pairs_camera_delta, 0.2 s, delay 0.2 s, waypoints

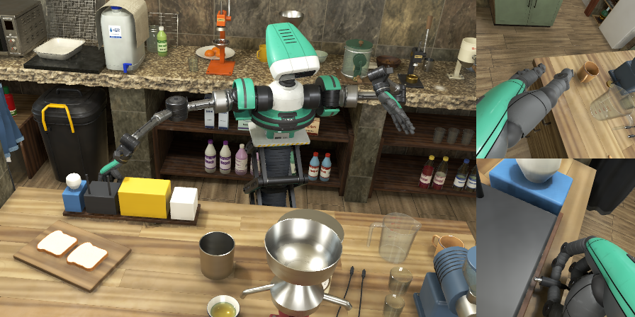R -516 131 1954, 8 96 26, -98 4 17, 1, tips 18 35 106, 23 55 108, 7 45 63, -10 43 55, -22 42 51. L 580 -134 1875, -42 86 -29, -90 -43 1, 48, tips 69 -87 87, 34 -144 97, 5 -157 98, -23 -148 94, -49 -123 83. Base. Camera 1209, 3 -84 -54

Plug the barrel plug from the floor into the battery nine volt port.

R: position x=-1 y=+3 z=-5 rotation rx=-0.1 ry=-0.1 rz=+0.2 grip=-1 thumb thumb_x=+1 thumb_y=+9 thumb_z=-4 index index_x=-2 index_y=-8 index_z=-5 middle middle_x=+0 middle_y=+1 middle_z=-1 ring ring_x=+0 ring_y=-1 ring_z=+1 little little_x=+0 little_y=+0 little_z=+0 | L: position x=+0 y=+0 z=+0 rotation rx=+0.0 ry=+0.0 rz=-0.1 index index_x=+0 index_y=-2 index_z=-3 little little_x=+0 little_y=-1 little_z=-1 | base forward=+0 left=+0 turn_left=+0.0
